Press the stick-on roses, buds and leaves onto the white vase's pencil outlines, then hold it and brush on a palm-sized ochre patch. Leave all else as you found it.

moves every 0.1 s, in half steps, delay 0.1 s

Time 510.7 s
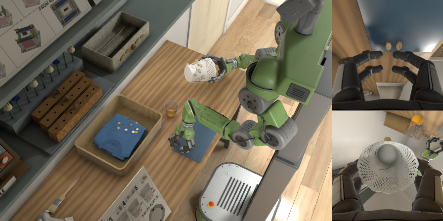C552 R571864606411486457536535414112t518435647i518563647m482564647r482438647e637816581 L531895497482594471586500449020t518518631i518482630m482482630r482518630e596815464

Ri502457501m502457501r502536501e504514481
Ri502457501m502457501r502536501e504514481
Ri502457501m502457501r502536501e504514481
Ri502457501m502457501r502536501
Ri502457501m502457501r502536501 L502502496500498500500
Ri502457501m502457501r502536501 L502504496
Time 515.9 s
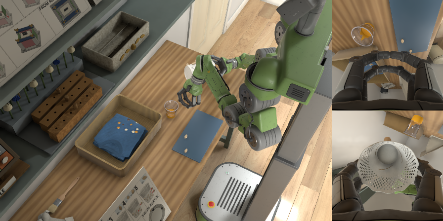C552 R571864606411486457536535414112t518436647i518564647m482564647r482438647e637816581 L538860541473594480570505428000t519510631i518497630m482494631r482507631e587805483

Ri502457501m502457501r502536501 L501508489500496500500t500502499i500497500m500499498r500501499
Ri502457501m502457501r502536501 L502520475500492500500t500508500i500489501m500490500r500510500
Ri502457501m502457501r502536501 L501542449499484498500t500513501i500481501m500482500r500517500
Ri502457501m502457501r502536501 L499562428497474497500t500512501i500481501m500482500r500517500
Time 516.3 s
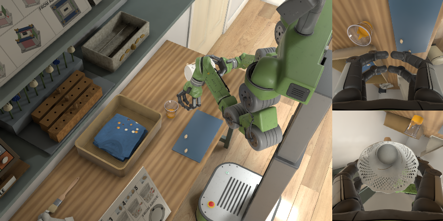C552 R571864607411486457536535414112t518436647i518564647m482564647r482438647e637816581 L538864536474594478574504432014t519518630i518488630m482486630r482514630e587806480

Ri502457501m502457501r502536501 L500580416497468497500t500507500i500488500m500489500r500511500
Ri502457501m502457501r502536501 L500588416497466497500t500502500
Ri502457501m502457501r502536501 L500592429497470497500
Ri502457501m502457501r502536501 L502596446497476497500
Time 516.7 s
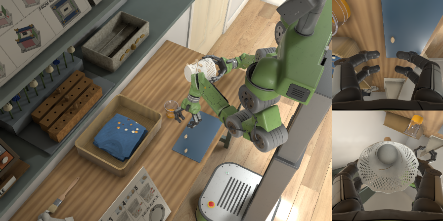C552 R571864606411486457536535414112t518436647i518564647m482564647r482438647e637816581 L538879522482594472586501449033t519525631i518476630m482475630r482525630e589809475

Ri502457501m502457501r502536501 L501580467497484500500
Ri502457501m502457501r502536501 L501554483m500501500r500499500
Ri502457501m502458501r502536501 L500526494501498502500
Ri502457501m502458501r502536501 L502512499
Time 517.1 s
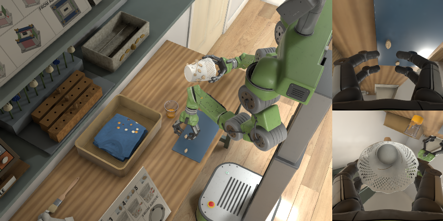C552 R571864606411486457536535414112t518436647i518564647m482564647r482438647e637816581 L538894516486594469590500457033t519524631i518476630m482476630r482525630e589814474

Ri502457501m502457501r502536501
Ri502457501m502457501r502536501
Ri502457501m502457501r502536501
Ri502457501m502458501r502536501
Ri502457501m502458501r502536501 L500500497t500499500i500501500m500501500r500499500
Ri502457501m502457501r502536501 L500508494t500495500i500505500m500505500r500495500
